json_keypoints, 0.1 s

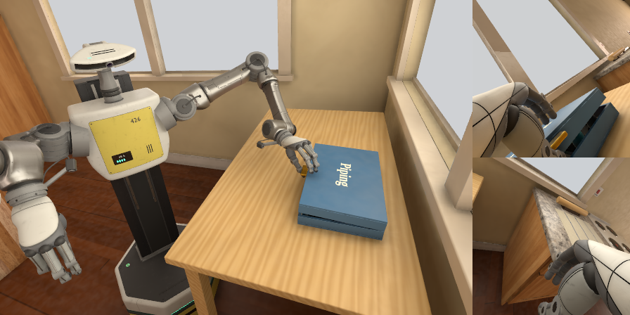R 588 -237 173, 1 0 -100, 100 0 1, 36, tips 14 24 134, 25 77 135, 7 77 135, -11 43 72. L 575 462 85, 69 -6 -72, -72 6 -69, 51, tips 13 -16 135, 26 -84 135, 7 -84 136, -11 -43 71. Base. Camera 1097 -106 601, -75 43 -51, 54 84 -9
{"right": {"points": [587.2, -237.4, 292.5, 559.6, -237.1, 172.4, 616.1, -237.2, 172.7], "thumb": [14.2, 24.2, 134.1], "index": [25.4, 76.8, 135.1], "middle": [6.7, 77.1, 135.0], "ring": [-10.7, 43.2, 71.6]}, "left": {"points": [492.4, 469.4, 171.5, 549.4, 464.5, 60.2, 600.6, 460.2, 109.3], "thumb": [12.9, -16.4, 134.8], "index": [25.7, -83.8, 135.3], "middle": [6.7, -83.5, 135.6], "ring": [-10.8, -43.3, 71.0]}, "base": [0.0, 0.0, 0.000]}

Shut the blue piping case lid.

{"right": {"points": [587.3, -237.8, 292.3, 559.8, -237.3, 172.2, 616.2, -237.4, 172.5], "thumb": [14.0, 24.4, 134.1], "index": [26.1, 76.6, 135.8], "middle": [6.5, 77.6, 135.2], "ring": [-10.7, 43.9, 71.4]}, "left": {"points": [488.4, 468.0, 154.0, 548.4, 461.9, 44.8, 596.4, 456.9, 92.7], "thumb": [13.9, -19.6, 133.8], "index": [26.1, -83.4, 135.4], "middle": [6.7, -83.7, 135.6], "ring": [-10.8, -43.3, 71.1]}, "base": [0.0, -0.2, 0.000]}
